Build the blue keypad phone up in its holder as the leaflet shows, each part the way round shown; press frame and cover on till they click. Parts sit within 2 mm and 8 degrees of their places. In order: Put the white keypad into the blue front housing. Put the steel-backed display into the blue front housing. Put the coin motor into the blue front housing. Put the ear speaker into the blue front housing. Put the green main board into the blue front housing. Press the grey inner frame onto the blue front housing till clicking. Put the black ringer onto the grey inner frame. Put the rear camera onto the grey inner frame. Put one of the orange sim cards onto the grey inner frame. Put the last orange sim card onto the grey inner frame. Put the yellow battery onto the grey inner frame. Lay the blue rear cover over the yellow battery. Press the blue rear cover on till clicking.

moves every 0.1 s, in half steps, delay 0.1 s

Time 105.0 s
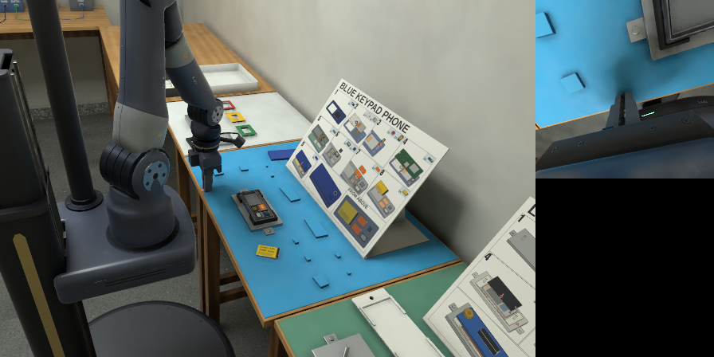C533 R470664480501600500539500408005e449530450

R491506494
R494506495
R497504495
R498500497
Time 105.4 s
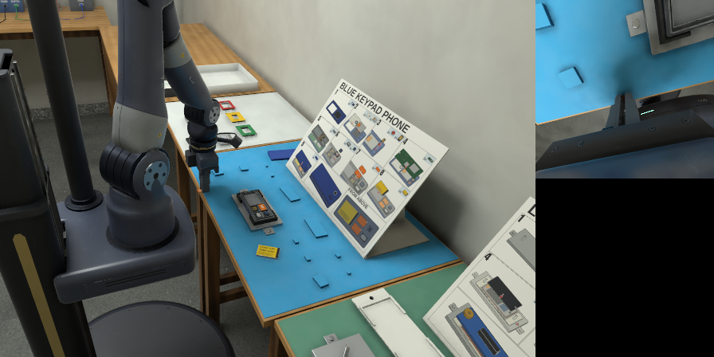C533 R468664479501600501540500408005e448530449

R498496497
R496494498500498500518
R491492497501500502500
R484494494
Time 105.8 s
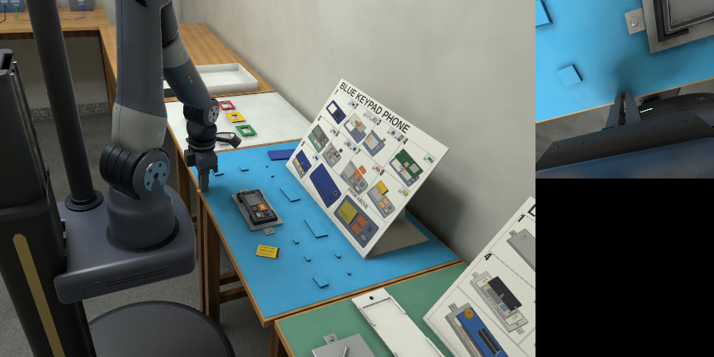C533 R467663479501600500540500409011e447529448

R480498492500502500500
R480500492
R487504495
R493506497
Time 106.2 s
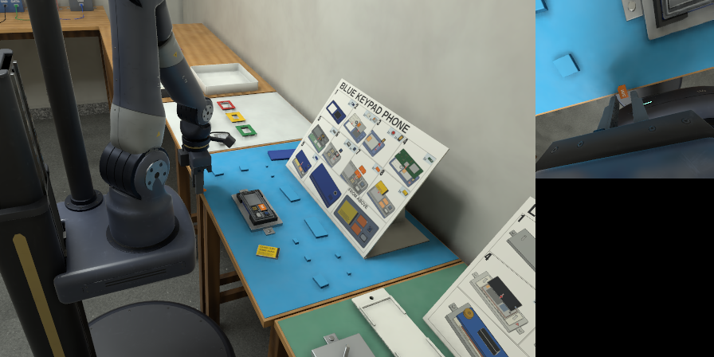C533 R463663478500600500539500408023e444529445

R497508500500502500500
R499508498
hold
hold
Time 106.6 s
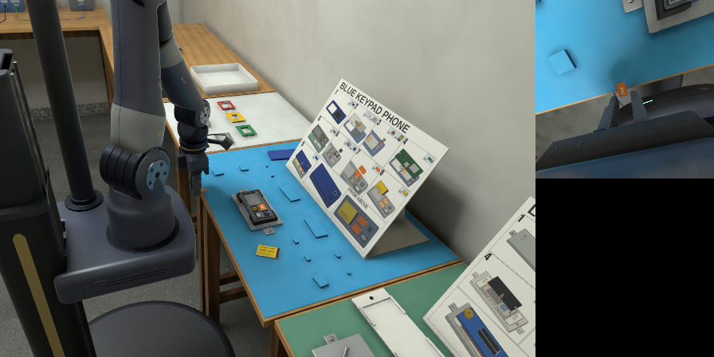C533 R462664477500600500539500408023e445529447

hold
hold
R502500499500500500490
hold
hold
